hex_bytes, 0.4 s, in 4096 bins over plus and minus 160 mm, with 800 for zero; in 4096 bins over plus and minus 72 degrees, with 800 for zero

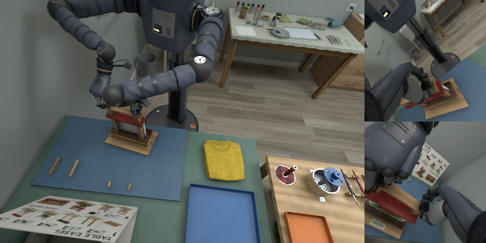R -300 629 567, -1 100 0, -28 0 -96, 20, tips 14 29 124, 24 63 124, 5 66 125, -10 43 56, -22 41 51. L -163 629 526, 0 100 0, -19 0 -98, 18, tips 17 -29 124, 24 -61 124, 5 -64 125, -10 -43 56, -22 -42 51. Base. Camera 922, 5 80 60, 100 -6 0

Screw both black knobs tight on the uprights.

80A8008017F780979CF0A79F73185180784881080387C8388008008008008008008048037F980080579FF3F84B8A983E8147C880E8047A0828800800800800800800800800800
